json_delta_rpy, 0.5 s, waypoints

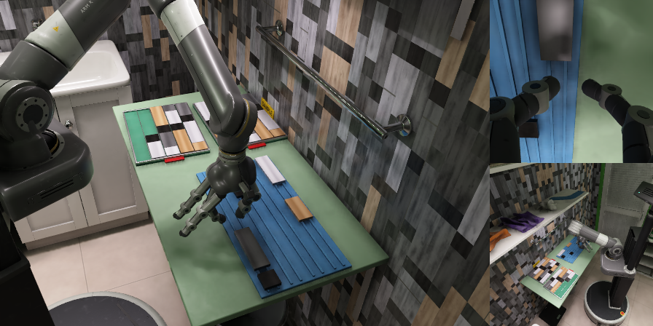R 376 -289 64, 0 1 -100, -92 40 0, 25, tips 0 -26 176, 30 124 157, 0 23 178, -30 122 159. Base. Camera -162 -827 818, 58 53 -62, 70 -72 3

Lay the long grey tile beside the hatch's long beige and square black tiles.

{"arm": {"position": {"x": -15.6, "y": -78.9, "z": 0.4}, "rotation": {"roll": 0.0, "pitch": 0.0, "yaw": 0.5}, "thumb": {"thumb_x": 0.0, "thumb_y": 0.3, "thumb_z": 0.0}, "index": {"index_x": 0.0, "index_y": 0.3, "index_z": -0.3}, "middle": {"middle_x": 0.0, "middle_y": 0.8, "middle_z": 0.3}, "ring": {"ring_x": 0.0, "ring_y": 2.3, "ring_z": -2.1}}}
